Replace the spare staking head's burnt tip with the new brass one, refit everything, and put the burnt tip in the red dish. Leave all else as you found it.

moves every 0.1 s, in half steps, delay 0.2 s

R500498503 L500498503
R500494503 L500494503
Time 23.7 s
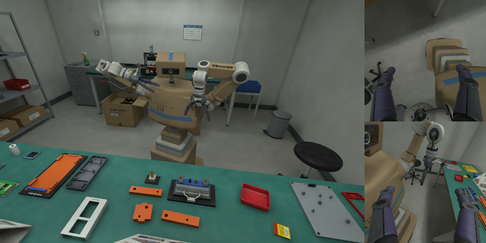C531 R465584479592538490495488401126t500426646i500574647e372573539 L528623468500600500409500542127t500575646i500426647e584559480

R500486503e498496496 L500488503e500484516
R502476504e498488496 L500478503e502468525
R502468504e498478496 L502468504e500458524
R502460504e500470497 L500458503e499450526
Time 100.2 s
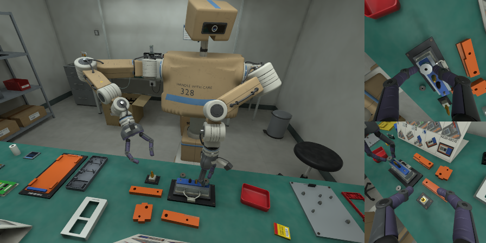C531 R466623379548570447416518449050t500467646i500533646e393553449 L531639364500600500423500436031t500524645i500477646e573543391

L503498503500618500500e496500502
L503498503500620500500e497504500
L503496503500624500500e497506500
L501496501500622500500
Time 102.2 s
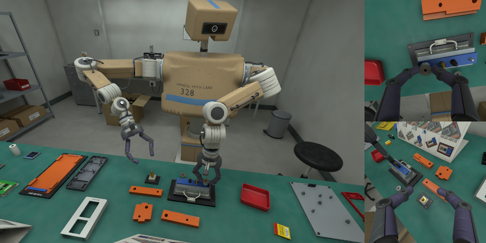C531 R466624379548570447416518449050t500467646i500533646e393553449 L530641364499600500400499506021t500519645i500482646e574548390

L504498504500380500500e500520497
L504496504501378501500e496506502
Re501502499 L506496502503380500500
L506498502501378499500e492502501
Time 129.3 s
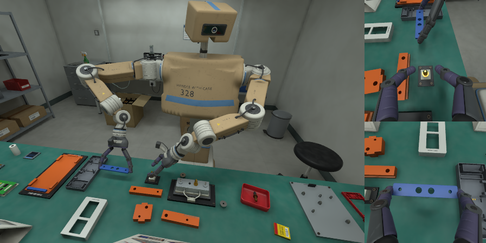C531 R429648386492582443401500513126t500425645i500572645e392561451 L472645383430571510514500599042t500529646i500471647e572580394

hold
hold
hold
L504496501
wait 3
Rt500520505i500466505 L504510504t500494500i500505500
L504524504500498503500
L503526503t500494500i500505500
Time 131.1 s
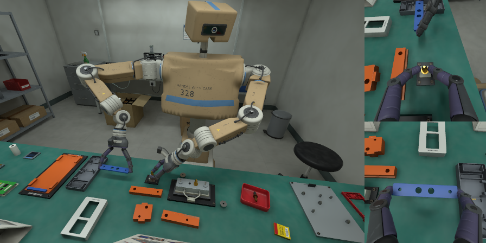C531 R429648386492582443401500513126t500425645i500572645e392561451 L473652383430570509513500599011t500512646i500484647e572585395

Lt500494497i500508496
Lt500487494i500516492
Lt500483492i500522489
L501494501t500484492
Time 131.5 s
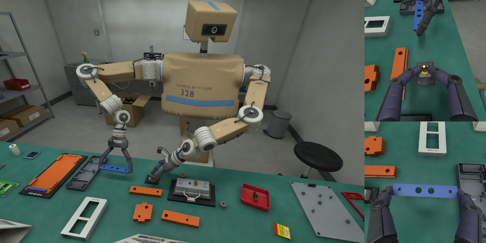C531 R429648386492582443401500513126t500425645i500572645e392561451 L473652383430570509513500599008t500510646i500487646e572585395

L501490501t500484492i500522489
L503482503
L504474501i500523489
L503468503
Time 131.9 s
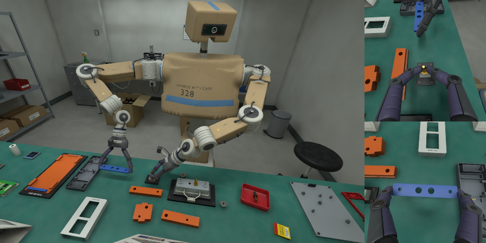C531 R429648386492582443401500513126t500425645i500572645e392561451 L473650383430570509513500599007t500509646i500487646e573584395

L503468503
L503468503
L503472503
L503478503
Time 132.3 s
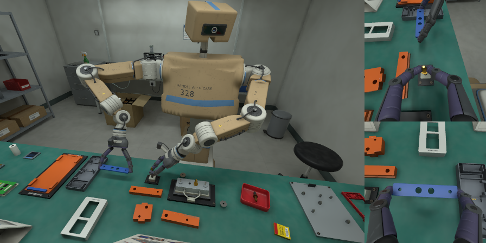C531 R429648386492582443401500513126t500425645i500572645e392561451 L473644382430570509513500599007t500509646i500487646e574581393

L501488501e494486498
hold
hold
hold
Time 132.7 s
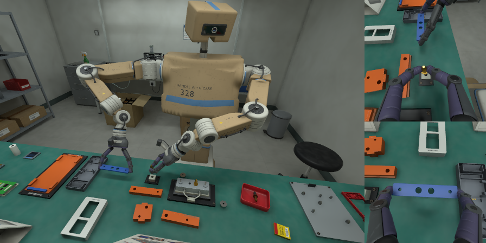C531 R429648386492582443401500513126t500425645i500572645e392561451 L473642382430570509513500599007t500509646i500487646e574579392

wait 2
L503476503
L506454502
L518432497
L535426491
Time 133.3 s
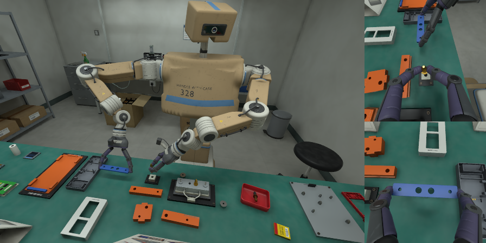C531 R429648386492582443401500513126t500425645i500572645e392561451 L473637382429570509513500599007t500509646i500487646e575577391

L561444479499500499500
Rt500519505i500465505 L585468471e574480480
L599484467500502500500e586488485
L603494465499502501500e584494489
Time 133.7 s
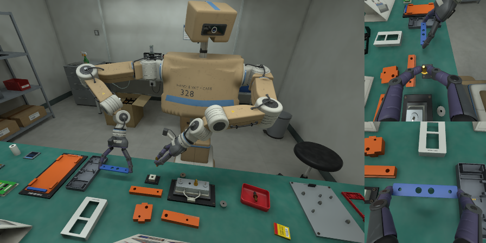C531 R429648386492582443401500513126t500425645i500572645e392561451 L484626378430571508513501599007t500509646i500487646e587572387

L603498465
L597500469
L585506471
L568514477499502499500
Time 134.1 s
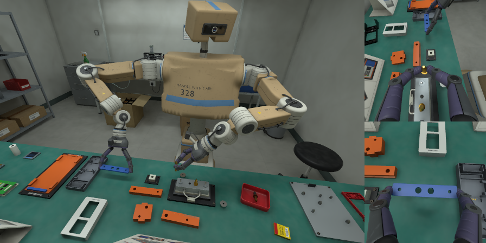C531 R429648386492582443401500513126t500424645i500571645e392561451 L505626371429570508513502599007t500509646i500487646e606571386

L543528487
L524538494
L510536498
L504528501
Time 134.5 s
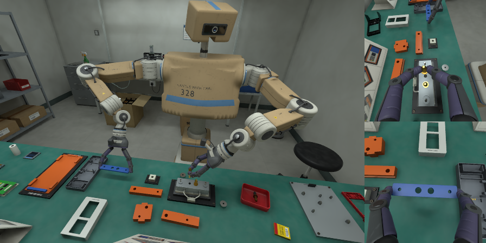C531 R429648386492582443401500513126t500424645i500571645e392561451 L515632367430571508514503599007t500509646i500487646e613574388

L501516501
L502506504
hold
hold
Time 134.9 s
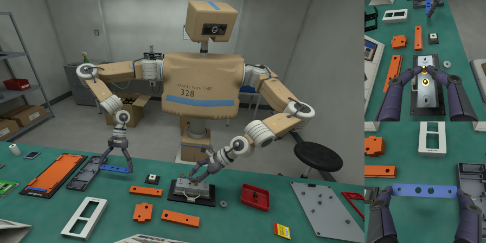C531 R429648386492582443401500513126t500424645i500571645e392561451 L515636367430571508514503599007t500509646i500487646e612576388

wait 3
L501498501
L500500500
L501502501
L501504501
L501508501
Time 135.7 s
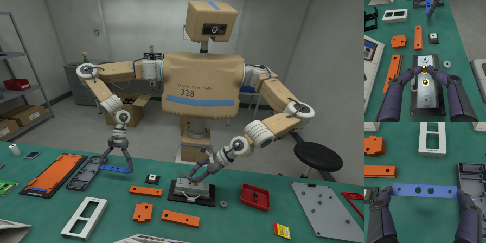C531 R429648386492582443401500513126t500424645i500571645e392561451 L515637367430571508514503599007t500509646i500487646e612576388

L503508503
L503508503
L503508503e496500499
L501508501e496498499
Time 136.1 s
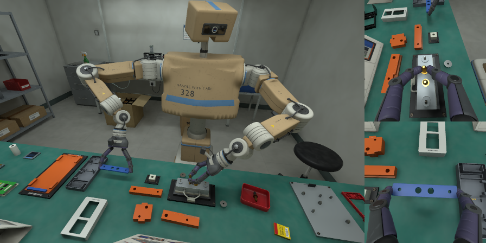C531 R429648386492582443401500513126t500424645i500571645e392561451 L515639367430571508514503599007t500509646i500487646e612578388

L503508503
L503508503
L503508503
L501508501
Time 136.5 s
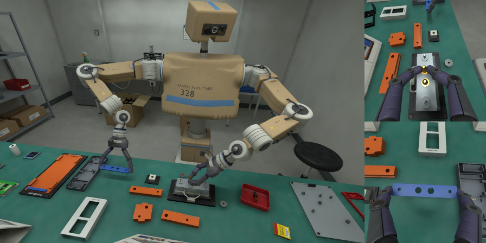C531 R429648386492582443401500513126t500424645i500571645e392561451 L515641367430571508514503599007t500509646i500487646e611578389

L501508501
L503508503
L503508503
L501506501
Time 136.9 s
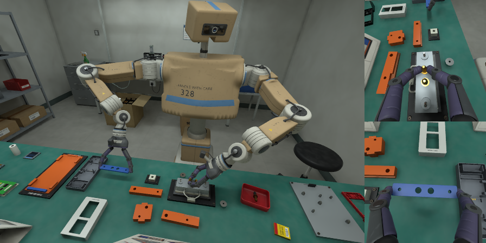C531 R429648386492582443401500513126t500424645i500571645e392561451 L515644367430571508514503599007t500509646i500487646e611579389

L503496503
hold
L501498501
hold
